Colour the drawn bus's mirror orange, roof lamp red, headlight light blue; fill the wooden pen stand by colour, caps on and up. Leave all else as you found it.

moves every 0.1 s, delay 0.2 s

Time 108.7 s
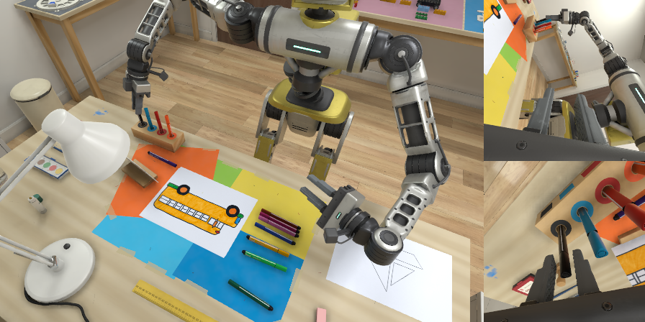C548 R407666458474595482554499416024e451585527 L541645362441505580538414534028e621645372

R500489500
R500481500
R500474500
R500469500
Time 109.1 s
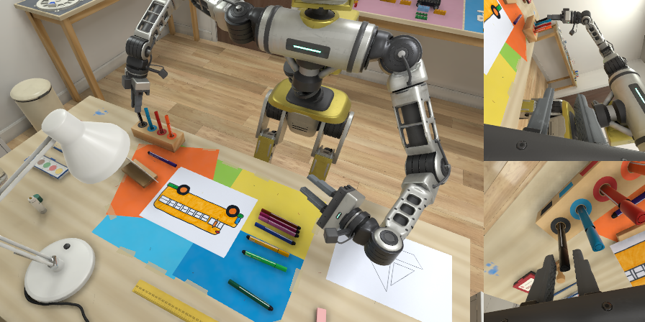C548 R407659458474595482554499416024e453584528 L541645362441505580538414534028e621645372

R500467500500500500540e507500506 L500500500500500500540
R500468500500500500540e505501504 L500500500500500500540
R500471499500499500540e504501504 L500500500500500500540
R500479500500500500540 L500500500500500500532
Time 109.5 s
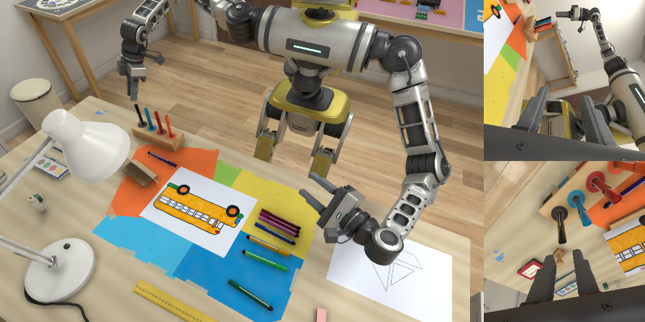C548 R407647458474595482554499416054e456583530 L541645362441505580538414534068e621645372

R500486500500500500536
R500493500
hold
hold
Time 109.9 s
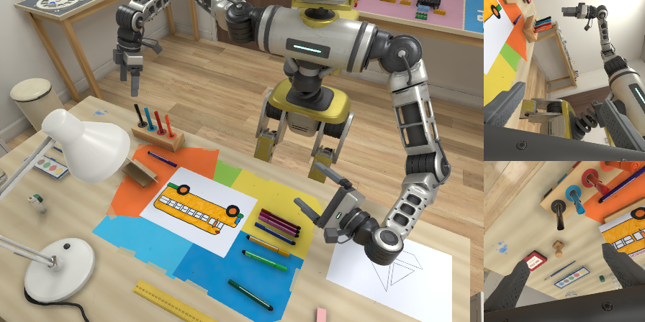C548 R407640458474595482555499416100e456583531 L541645362441505580538414534100e621645372

hold
hold
hold
hold
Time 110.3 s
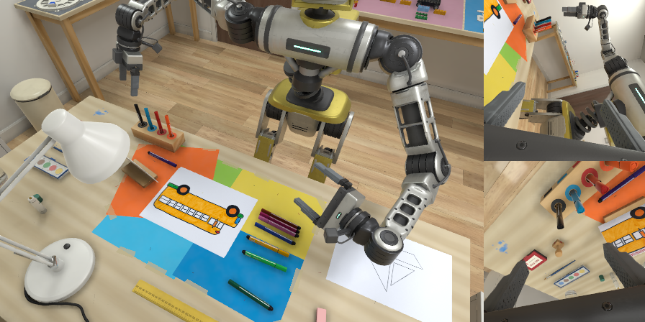C548 R407640458474595482555499416100e456583531 L541645362441505580538414534100e621645372

hold
hold
hold
